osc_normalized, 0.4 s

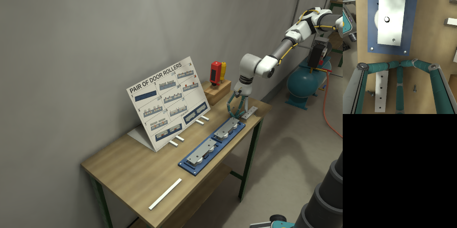R 399 -353 12, 9 0 -100, 61 -79 5, 3, tips 0 -8 199, 8 4 199, -6 4 199. Base. Camera 490 732 801, 17 -78 -60, -98 -21 -1

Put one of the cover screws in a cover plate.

[0.002, -0.029, 0.000, -0.002, 0.075, -0.107, 1.00, 0.000, 0.000, 0.000, 0.000, 0.000, 0.000, 0.000, 0.000, 0.000, 0.000, 0.000, 0.000]
